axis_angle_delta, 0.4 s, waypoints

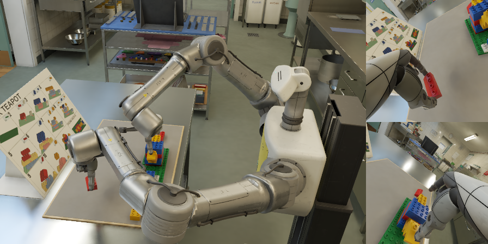R 538 -18 992, 4 -31 -95, 12 -94 31, 73, tips 9 -10 133, 16 112 134, 6 47 80, -11 43 71. L 685 203 949, 0 0 -100, -53 85 0, 39, tips 12 -12 134, 17 -86 136, 7 -48 68, -11 -46 60. Base. Camera 242 1046 1702, 14 -85 -50, -98 -18 3

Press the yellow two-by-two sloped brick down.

right position: 0.1 -0.6 -1.1; gripper: 7.3; thumb: 0.0 0.0 0.0; index: 0.0 0.0 0.0; middle: 0.0 0.0 0.0; ring: 0.0 0.0 0.0
left gripper: 2.4; thumb: 0.2 -1.8 -0.2; index: 0.1 1.8 -0.3; middle: 0.0 0.0 0.0; ring: 0.0 0.0 0.0
base: 0.0 0.0 0.0
